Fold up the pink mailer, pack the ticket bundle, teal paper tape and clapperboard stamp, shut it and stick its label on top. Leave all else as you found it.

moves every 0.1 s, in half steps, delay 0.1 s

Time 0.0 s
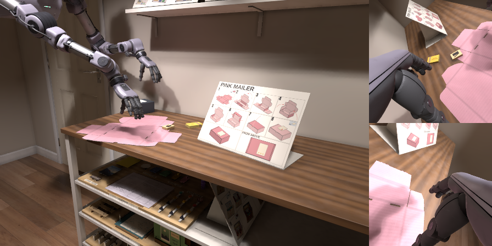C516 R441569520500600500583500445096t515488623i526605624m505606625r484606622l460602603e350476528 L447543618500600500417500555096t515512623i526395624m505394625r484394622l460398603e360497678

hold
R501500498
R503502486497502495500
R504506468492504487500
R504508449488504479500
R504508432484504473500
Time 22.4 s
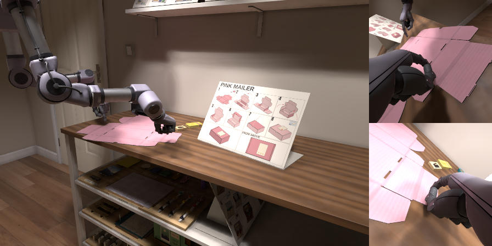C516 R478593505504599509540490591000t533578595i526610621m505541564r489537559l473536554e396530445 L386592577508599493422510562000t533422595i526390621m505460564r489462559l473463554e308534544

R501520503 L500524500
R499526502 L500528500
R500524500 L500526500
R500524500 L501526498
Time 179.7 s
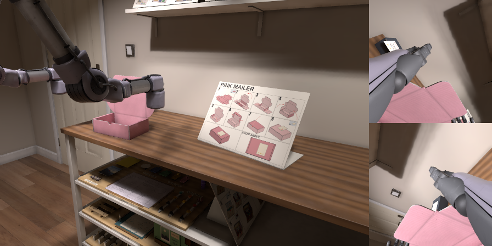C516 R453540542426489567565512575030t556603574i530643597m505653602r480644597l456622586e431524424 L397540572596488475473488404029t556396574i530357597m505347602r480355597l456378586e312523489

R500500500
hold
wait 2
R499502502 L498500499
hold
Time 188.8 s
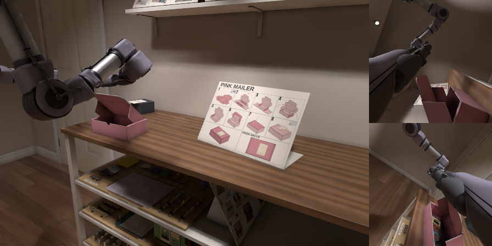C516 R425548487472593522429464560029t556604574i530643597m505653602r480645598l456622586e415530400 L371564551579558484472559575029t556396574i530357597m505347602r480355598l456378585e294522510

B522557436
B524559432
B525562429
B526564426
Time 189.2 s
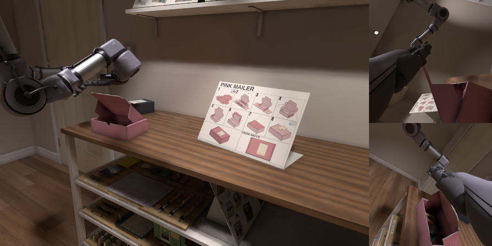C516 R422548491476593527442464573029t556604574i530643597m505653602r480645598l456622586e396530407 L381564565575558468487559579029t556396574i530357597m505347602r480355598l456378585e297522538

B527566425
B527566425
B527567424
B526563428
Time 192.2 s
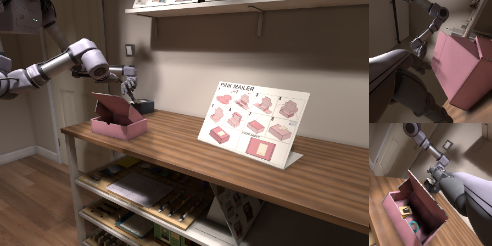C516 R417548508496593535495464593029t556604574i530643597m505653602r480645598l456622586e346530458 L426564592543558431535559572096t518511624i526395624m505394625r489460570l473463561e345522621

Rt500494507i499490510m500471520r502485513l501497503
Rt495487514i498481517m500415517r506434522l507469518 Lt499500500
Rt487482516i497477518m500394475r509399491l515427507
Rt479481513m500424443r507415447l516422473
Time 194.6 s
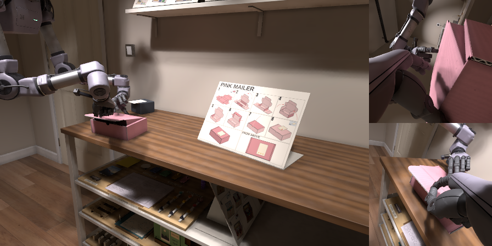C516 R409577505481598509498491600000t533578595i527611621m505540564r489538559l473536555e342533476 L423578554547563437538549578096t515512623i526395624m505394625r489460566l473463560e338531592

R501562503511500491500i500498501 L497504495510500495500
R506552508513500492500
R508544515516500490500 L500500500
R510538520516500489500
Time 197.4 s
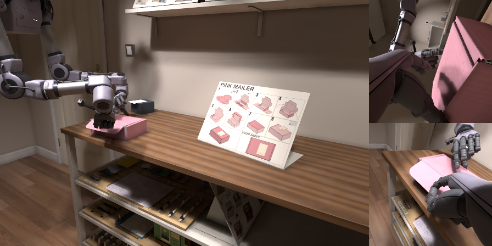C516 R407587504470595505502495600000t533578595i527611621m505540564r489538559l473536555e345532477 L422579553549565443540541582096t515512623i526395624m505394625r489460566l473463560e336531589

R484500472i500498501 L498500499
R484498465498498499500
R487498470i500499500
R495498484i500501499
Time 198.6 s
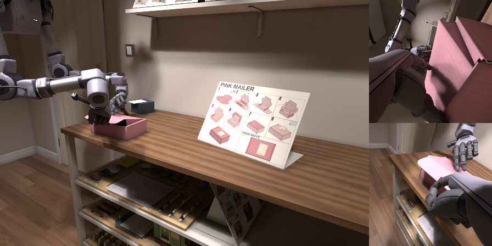C516 R404580498469595502502498600000t533578595i526610621m505540564r489538559l473536555e342533472 L422579553549565443540541582096t515512623i526394624m505394625r489460566l473463560e336531589

R505518510
R504530508 Li500501500
R504532508503502499500
R504520508 Li500501500
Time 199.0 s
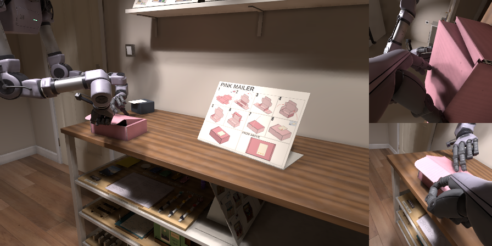C516 R406584501468595502502498600000t533578595i526609621m505540564r489538559l473536555e344533476 L422579553549565443540541582096t515513623i526395624m505394625r489460566l473463560e336531589

R501508503501500498500i500501500 Li500499500
hold
hold
R500496500501500498500 L501494498487500506500t501498501
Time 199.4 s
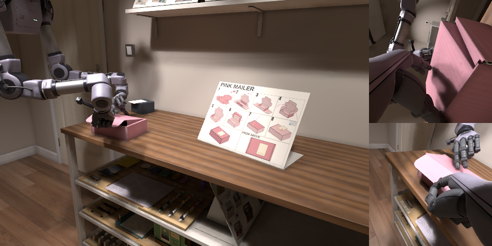C516 R406585502469595503502497600000t533578595i526609622m505540564r489538559l473536555e344533476 L422579553549565443540541582096t515513622i526394624m505394625r489460566l473463560e336531589

R502492501503500499500i500502499 L501490498477500513500
R504490506 L501490503477502513500
R507488511 L503492503482502511500t501495502
R511486518i500505499 L504492506480500510500t502494502
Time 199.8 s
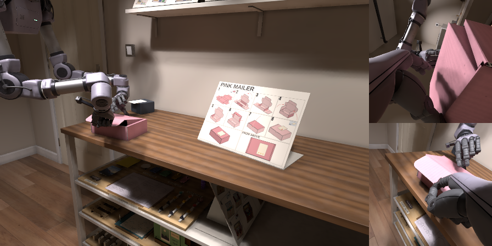C516 R406584502469595504502496600000t533578595i526607622m505540564r489538559l473536555e344533475 L422578553545561435538553576096t514516622i526394624m505394625r489460566l473463560e339531593

R513486523i501506498 L504492508477500511500t502492503
R516486528 L506492508477500511500t503490503
R515488530500502500500i501508497 L504494506479500512500t503489504
R517490531 L503494503479500512500t504488504
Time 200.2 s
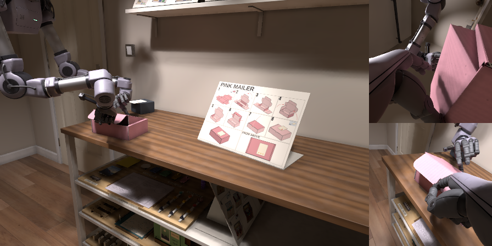C516 R408581506469595504502496600000t533578595i526606623m505540564r489538559l473536555e346532479 L423576555540555427533566567096t513518621i526394624m505394625r489460566l473463560e344529597

R519490532i501506497 L503494505480500510500t504487504
R518492533i501506497 L503496503482500509500t505486504
R518496533 L501496503487500508500t504487504
R516500533 L502498501490500505500t503489503
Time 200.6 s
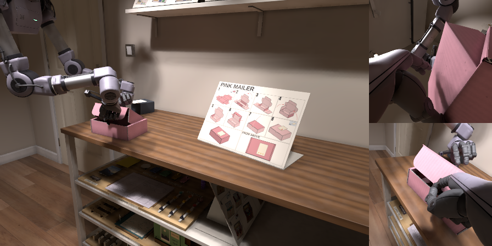C516 R412579513469595505502496600000t533578595i526610622m505540564r489538559l473536555e351531486 L424574556536547419527578557096t516512623i526394624m505394625r489460566l473463560e351526601

R515502530
R516502528498500499500i500504498 L497500495503500499500
R513504523496500501500 L496502492510500495500t501494502
R510506516495500503500 L495504490513500494500
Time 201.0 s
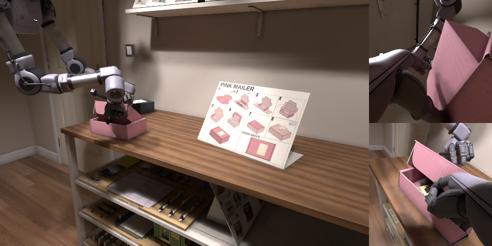C516 R415580518469595504502496600000t533578595i527612621m505540564r489538559l473536555e353530490 L424574557536546419526579556096t516509624i526394624m505394625r489460566l473463560e351525601

R506506508i500502498 L497502491511500493500t501495501
R503498503i500501499 L498500493508500494500t501495501
R501488503i500501499 L498500493
R501482503i500501499 L497502495503500497500t500496501
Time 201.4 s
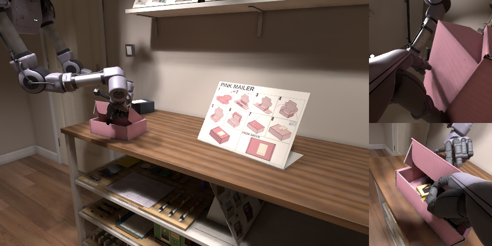C516 R416581520468595502502498600000t533578595i527611620m505540564r489538559l473536555e355529493 L424575556538550423530573562096t516510624i526394624m505394625r489460566l473463560e347527599

R501480503i500501499 L497504495505500497500
R501486503i500503499 Lt499498501i500502501
hold
Lt499500500i500502501
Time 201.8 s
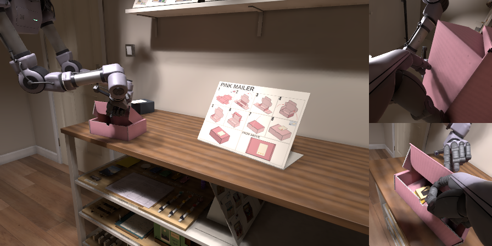C516 R416578520468595502502499600000t533578595i526609621m505540564r489538559l473536555e355529493 L424575555539551424530571563096t516509624i526393624m505394625r489460566l473463560e346528598

Ri500502499 Li500502501
R501496503501498498500 Lt499501500
R505494497506488487500 L492506493505492497500i500502501
R508494490514478477500i501504499 L485508489510486495500t500501499
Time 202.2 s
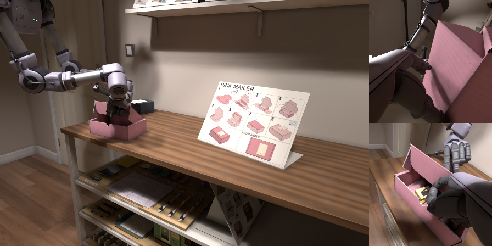C516 R417577520470595502500498600000t533578595i526608621m505540564r489538559l473536555e355529493 L424575555539551424530571563096t515510624i526394624m505394625r489460566l473463560e346528598

R501506484530484472500i501505499 L485508487513488494500t500502500
R497518484545496473500 L493508489518494491500
R494524485550500477500i501505498 L495510490522498490500t501501500
R494522485542500482500 L495510490525500489500
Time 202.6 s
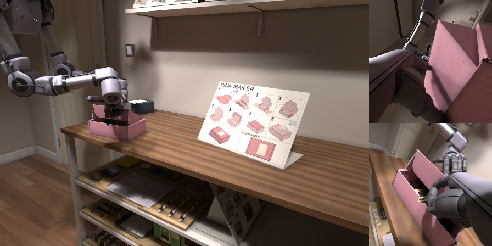C516 R417579518488597523488475596000t533578595i526609622m505540564r489538559l473536555e351531484 L422576554547556432528563572096t514512623i526395625m505394625r489460566l473463560e337531595

R494516485522502490500i501505498 L497512491525500487500
R493508483504502499500i501506498 L496514492525500487500
R489498477492502504500 L496514492527500490500
R486490466485500508500 L496514492527500488500
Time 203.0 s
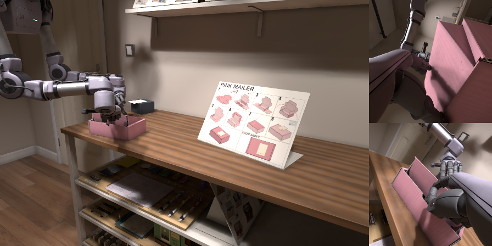C516 R416582515493593535487464592000t533578595i526609622m505540564r489538559l473536555e347532473 L421578552551563442533548581096t515512623i526395624m505394625r489460566l473463560e333532590

R478478453482500509500i501506497 L495516490527498488500i500501500
R476468446482500509500i500501499 L495514490530498487500
R481476462i500497501 L496514492529500489500
R494492487i500496502 L499514497525500489500
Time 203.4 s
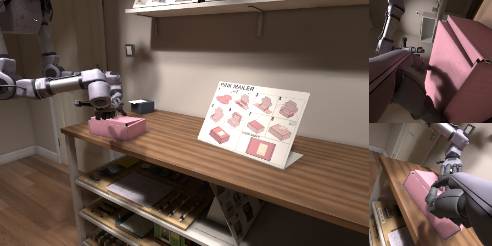C516 R412577504489596524489474596000t533578595i527614620m505540564r489538559l473536555e344532468 L420581551557569455536528589096t515512623i526395624m505394625r489460566l473463560e329532582

L499510502520500490500
L498508499515500494500
R500500500498500499500i500499500 L500506500509500497500
Li500503501
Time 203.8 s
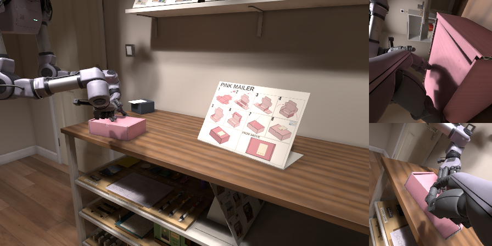C516 R411577504488596524489475596000t533578595i527611621m505540564r489538559l473536555e343532466 L421582551561570463538515591096t515512623i526393624m505394625r489460566l473463560e327532576

Li499506502
Li499508502
Li499509503
Li499510503
Li499512504
Li499512503
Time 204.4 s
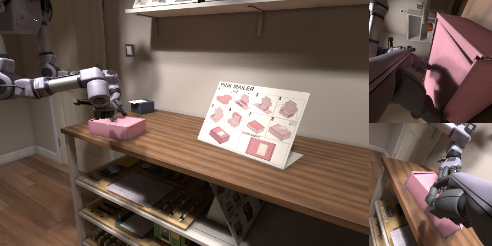C516 R411577504489597523489475596000t533578595i526610621m505540564r489538559l473536555e343532467 L421582551561570463538515591096t515512623i526394624m505394625r489460566l473463560e327532576

Li499513503
R499500497 Li499513503
Li499513503
R500500500 Li499514503
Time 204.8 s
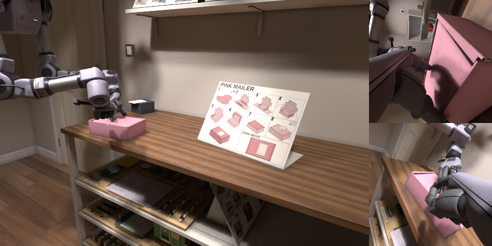C516 R411577504489597523489475596000t533578595i526610621m505540564r489538559l473536555e343532466 L420582551561570463538516591096t515512623i526395624m505394625r489460566l473463560e327532576

L501508504
hold
R478494484500506500500 L503496509497498503500t500497501i499511502m500503500
R439482456497516495500 L509474518480498510500t500493502m500507500
R406472435496522492500 L513446523473500512500t500490501i499508500m500510500
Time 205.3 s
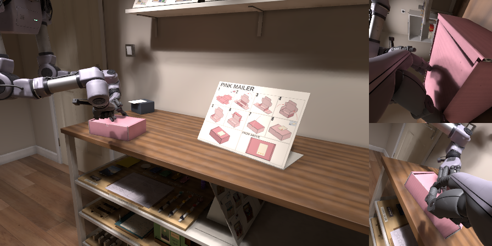C516 R410576502489597524490475596000t533578595i526610621m505540564r489538559l473536555e341532464 L421582551560570462537518591096t515512623i525401626m505394625r489460566l473463560e327532577

R395468429498524493500 L515424530476500509500t500489501i499507499m500511500
R399466431498524493500 L511430529472494508500t500489500i499508499m500511500
R399468431498524493500 L499458521458484511500t500490500i499509500m500510500
R418474448499518496500 L489482520449474515500t500490500i499509500m500510500
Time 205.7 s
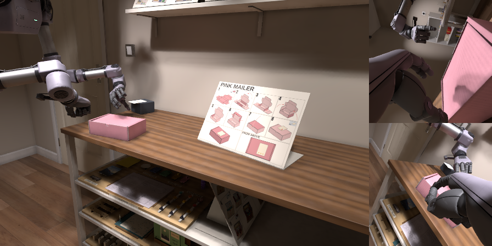C516 R388569486500598521507479597000t533578595i526610621m505540564r489538559l473536555e310512425 L423567557556565448532541585070t515497625i524414625m505409625r489460566l473463560e328533592

R458486475 L489486528444468515500t500490500i499510500m500511500
L496482545446466518500t500491500i499511500m500511500
L499482561446466522500t500491500i500505500m500511500
R501502498500500500500 L496486568448464525500t500491500i500505500m500507500
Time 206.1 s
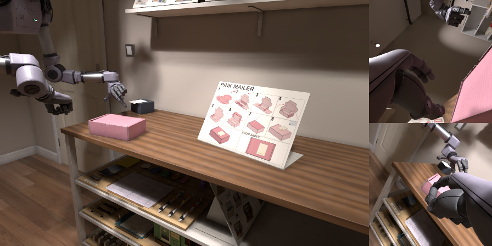C516 R380566482502598521513479597000t533578595i526610621m505540564r489538559l473536555e307502416 L422564563560552439509571570049t515487625i523425626m505421625r489460566l473463560e321533601

L499488580447460527500t500491500i500504500m500505500
L500492595448458529500t500496500m500504500
L501496604449458532500m500501500
L500500616449456532500t500494498i500503499m500504499r500500499l500499499
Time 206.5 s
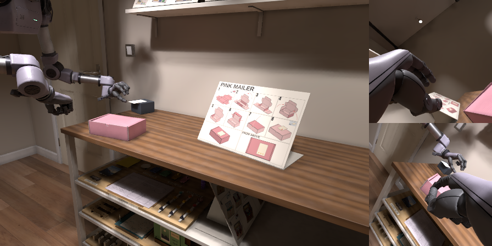C516 R380567481502598521513479597000t533578595i526610621m505540564r489538559l473536555e307502416 L422561579568541440477590536032t515477625i522431626m505429625r489460566l473463560e313530614

L498508626449454534500t500498500i500500499m500501500
L496510600460464527500i500499500
L498506550480480515500
Lr500500501
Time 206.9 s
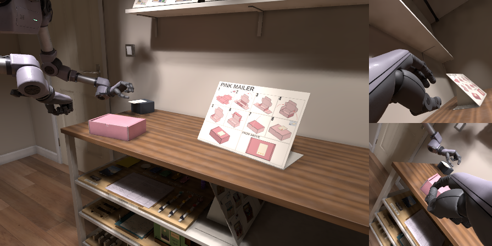C516 R380567482502598521513479597000t533578595i526610621m505540564r489538559l473536555e307502416 L422561603576538447452587494028t515475625i522432625m505431625r489460566l473462559e305526624

hold
hold
B501498504
B504494514
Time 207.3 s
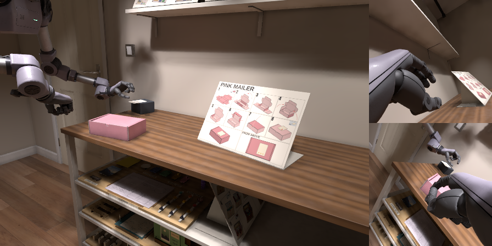C516 R380567481502598521513479597000t533578595i526610621m505540564r489538559l473536555e307502416 L422561605576539449450586491029t515475625i522431625m505431625r489460566l473462559e305526625

B508489528
B513483543
B516479554
B519476564
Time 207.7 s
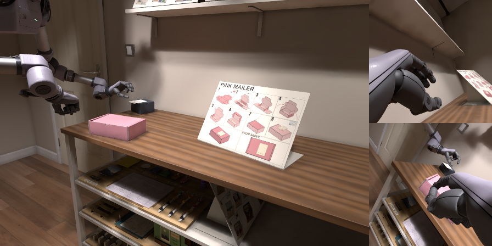C516 R387567483501598521506479598000t533578595i526610621m505540564r489538559l473536555e320502412 L419562609580539455451586487029t515475625i522431625m505431625r489460566l473462559e301526620

L500500500 B521473571
B522472573
B522473571
B522474569
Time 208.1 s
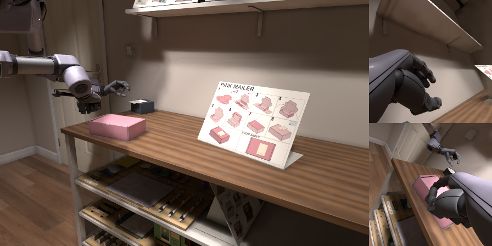C516 R406567489497598521486479597000t533578595i526610621m505540564r489538559l473536555e354502407 L413561619588539472454586478029t515475625i522431625m505431625r489460566l473462559e294526607

B519477561
B515481551
B511485540
B506491524
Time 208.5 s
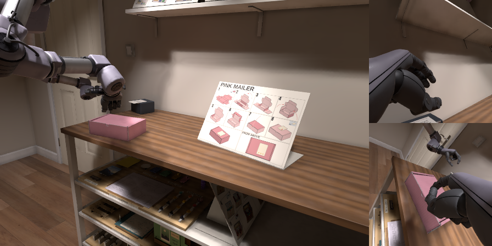C516 R424567500492598520466479592000t533578595i526610621m505540564r489538559l473536555e392502409 L404562629592539490460586469029t515475625i522431625m505431625r489460566l473462559e290526591

B503496510
hold
hold
hold
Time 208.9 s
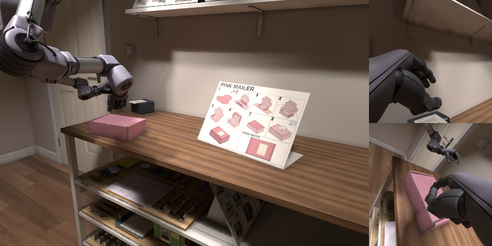C516 R426567502492598519464479591000t533578595i526610621m505540564r489538559l473536555e395502409 L402562630592539493461586468029t515475625i522431625m505431625r489460566l473462559e290526590

hold
hold
L510538508500498500500
L520574515
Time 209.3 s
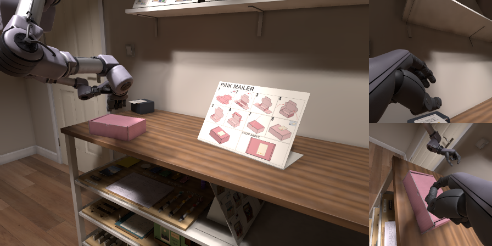C516 R426567502492598519464479591000t533578595i526610621m505540564r489538559l473536555e395502409 L402562630592539493461586468029t515475625i522431625m505431625r489460566l473462559e290526590

L530580518501498498500
L531570521500496500500
L530550523
L532530525
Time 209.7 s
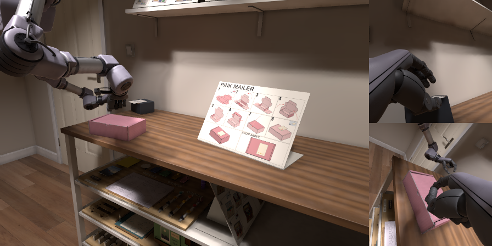C516 R426567502492598519464479591000t533578595i526610621m505540564r489538559l473536555e395502409 L408578634592538495463587467029t515475625i522431625m505431625r489460566l473462559e308529593

L529516527
L526506523
L524504523
L525504521
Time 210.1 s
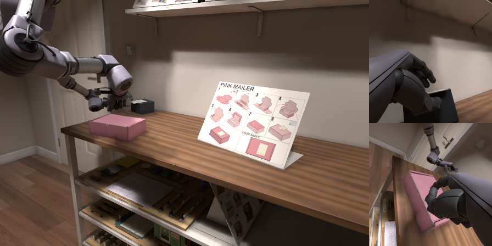C516 R426567502492598519464479591000t533578595i526610621m505540564r489538559l473536555e395502409 L414581639592538495462586467029t515475625i522431625m505431625r489460566l473462559e321527599

L516502514
L505500504500500500500
L498502499
hold
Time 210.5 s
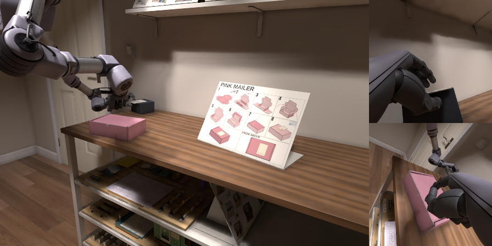C516 R426567502492598519464479591000t533578595i526610621m505540564r489538559l473536555e395502409 L417582642592538495462586467029t515475625i522431625m505431625r489460566l473462559e327524603

hold
hold
hold
Lt500495500i500504500m500504500
Lt500493500i500505500m500505500
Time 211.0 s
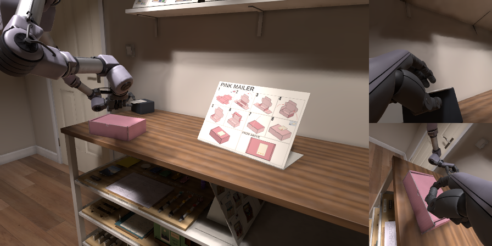C516 R426567502492598519464479591000t533578595i526610621m505540564r489538559l473536555e395502409 L417582642592538495462586467029t515475625i522431625m505431625r489460566l473462559e328524604

Li499505500m500505500
Lt500494500i499505500m500505500
Lt500494500i499505500m500505500
Lt500494500i499506500m500505500
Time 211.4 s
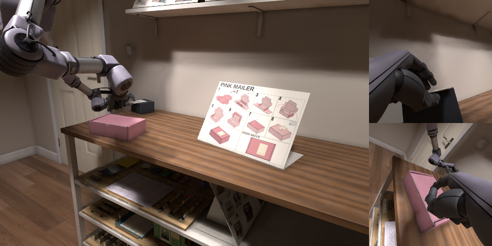C516 R426567502492598519464479591000t533578595i526610621m505540564r489538559l473536555e395502409 L417582642592538495462586467014t515467625i522437626m505438625r489460566l473462559e328524604

Lt500494500i499506500m500505500
Lt500494500i499506500m500505500
Lt500494500i499506500m500501500
Lt500496499i500504500m500502499
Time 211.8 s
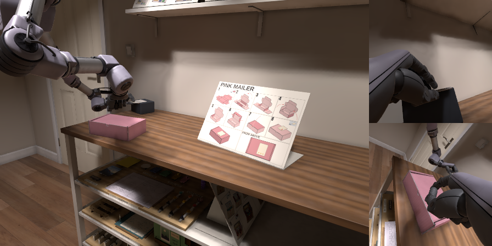C516 R426567502492598519464479591000t533578595i526610621m505540564r489538559l473536555e395502409 L417581642592538495462587467002t515461625i521444626m505442626r489460566l473462559e328524604

Lt500494498i500502499m500505498r500500499
Lt501490496i500504498m500507497r500500497l500500498
Lt501488495i500505497m500508496
Lt501490496m500508496r500500497l500500498
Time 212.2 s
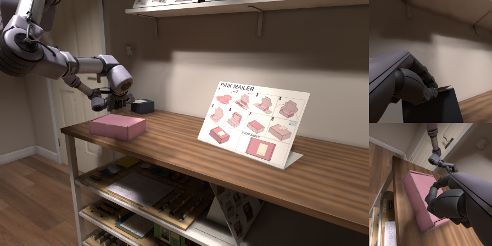C516 R426567502492598519464479591000t533578595i526610621m505540564r489538559l473536555e395502409 L417581642592538495463587467000t515458624i521446626m505442626r489460565l473462558e328524604

Lr500500497l500500498
Lr500500497l500500498
Lr500500497l500500498
Lr500500497l500500498
Ll500499498
R515502520 L496492499r500499498l500499498
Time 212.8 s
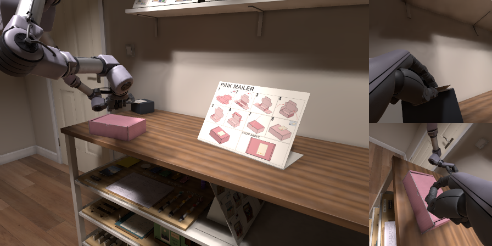C516 R426567502492598519464479591000t533578595i526610621m505540564r489538559l473536555e395502409 L417581642592538495463587467000t515457624i521446625m505443625r489460559l473462555e328524604

R544504557 L493474496
R560504581502500501500 L484450491r500499498l500499498
R560504581 L480428485
R556504573 L484418473t502491497i499506498m500504499r500499499
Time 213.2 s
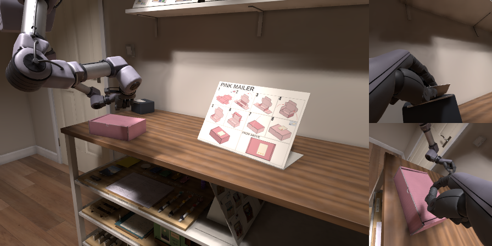C516 R434567512491598520464478591000t533578595i526610621m505540564r489538559l473536555e394516424 L416576641592539495462586467000t515457624i521446625m505445624r488459557l472461552e317527598

R560504579 L506430449501508498500
R568504588501500498500 L532450422501516498500
R573504590503500499500 L552472408501520498500r500499499
R572504589 L558490401501522498500
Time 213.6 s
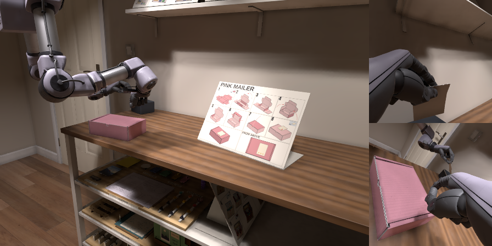C516 R449569532491597521464477590000t533578595i526610621m505540564r489538559l473536555e401530458 L418561627591539489460586470000t515457624i521446625m505445625r488458556l472460551e305530586

R569504590 L562498401500524500500
R570504593 L565500399500524500500
R571504591501500498500 L564500401500524500500
R568504588 L564500397500526500500
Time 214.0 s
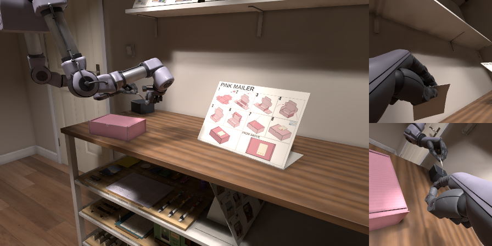C516 R463570549491597522464476590000t533578595i526610621m505540564r489538559l473536555e410530477 L430560608589538476456587476000t515457624i521446625m505446625r488457555l472460551e314533577

R545502555501500498500 L565500399500526500500
L561500404500524500500
R501502498 L538502435500516500500
L513500475
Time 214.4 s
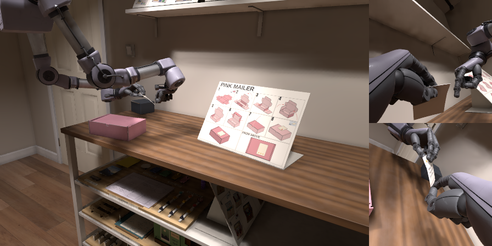C516 R472570561491597522463476590000t533578595i526610621m505540564r489538559l473536555e419525491 L445560584583538460453587484000t515457624i521446625m505446625r488457555l472460551e330533565

Lt502493498m500503499
Lt502495498i500505498m500502499
Lr500500501
Lt502494498 B498497504
